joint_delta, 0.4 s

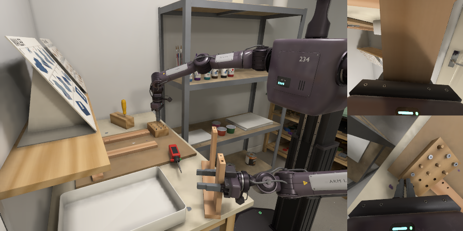R joints 83 52 -127 28 -62 34 -64, 482 -642 80, 0 0 -100, 64 77 0, 6. L joints 25 39 -76 92 40 0 44, 567 56 133, 88 -47 1, 47 88 0, 59. Torso joints 786. Base. Camera 861 525 574, -36 -86 -36, -92 39 -1

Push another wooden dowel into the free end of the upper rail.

R567542516570451443491494 L497494499491509510498490 B500500500
